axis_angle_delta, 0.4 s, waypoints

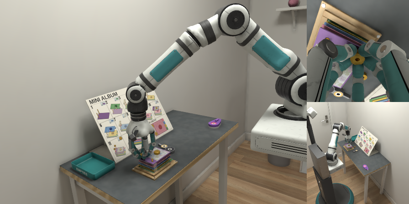R 532 358 871, 0 -1 -100, 88 -48 1, 15, tips 0 -16 146, 15 -5 146, 9 12 147, -9 13 146, -16 -5 147. Base. Camera -28 1002 1339, 58 -76 -29, -81 -58 -7

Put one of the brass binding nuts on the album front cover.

position: 0.0 0.0 -0.1; rotation: 0.01 -0.01 -1.00 49.1; gripper: 0.0; thumb: 0.0 0.9 -0.5; index: -1.4 0.1 -0.8; middle: -1.2 -1.0 -0.8; ring: 0.9 -1.0 -0.8; little: 1.5 0.5 -0.9
base: 0.0 0.0 0.0
